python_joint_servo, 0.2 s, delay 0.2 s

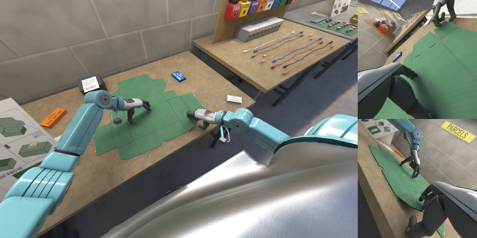R joints -20 40 3 131 42 -37 -7, 392 -251 17, 31 16 -94, 83 44 35, 29, tips 16 17 107, 16 77 107, 6 44 74. L joints 58 5 -47 65 56 -65 -35, 566 -26 14, 2 -2 -100, -33 94 -2, 96, tips 16 12 122, 21 -106 124, 4 -108 124. Torso joints 259. Base. Head -28 56. Camera 148 -33 522, 49 -26 -83, -47 -88 0
right.servo_j([-0.351, 0.703, 0.046, 2.281, 0.736, -0.652, -0.126])
right.gripper.move(0.029)
right.move_thumb(0.016, 0.017, 0.107)
right.move_index(0.016, 0.077, 0.107)
right.move_middle(0.006, 0.044, 0.074)
left.servo_j([1.005, 0.083, -0.821, 1.136, 0.983, -1.139, -0.602])
left.gripper.move(0.096)
left.move_thumb(0.016, 0.012, 0.122)
left.move_index(0.021, -0.106, 0.124)
left.move_middle(0.004, -0.108, 0.124)
torso.move(0.259)
base.move(0.000, 0.000, 0.000)
head.move(-0.488, 0.978)

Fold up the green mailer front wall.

right.servo_j([-0.203, 0.524, -0.096, 2.261, 0.555, -0.765, -0.116])
right.move_thumb(0.015, 0.016, 0.107)
right.move_index(0.016, 0.078, 0.107)
left.servo_j([0.996, 0.075, -0.830, 1.098, 0.977, -1.131, -0.611])
left.gripper.move(0.089)
left.move_thumb(0.018, 0.008, 0.123)
left.move_middle(0.004, -0.103, 0.127)
torso.move(0.258)
